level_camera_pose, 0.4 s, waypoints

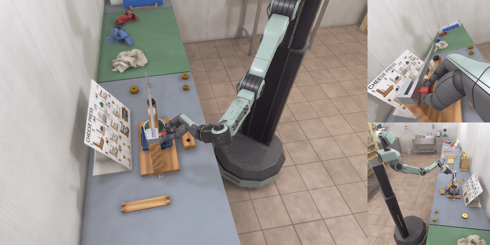R -100 857 685, -85 52 -10, -11 0 99, 7, tips 19 38 148, 21 73 150, 8 54 76, -13 52 68. Base. Camera 1969, -2 75 66, 100 3 0
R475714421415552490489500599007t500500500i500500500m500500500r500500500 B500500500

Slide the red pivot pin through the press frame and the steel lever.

R473714421415552490488500599000t501515496i502486496m500499500r500499500
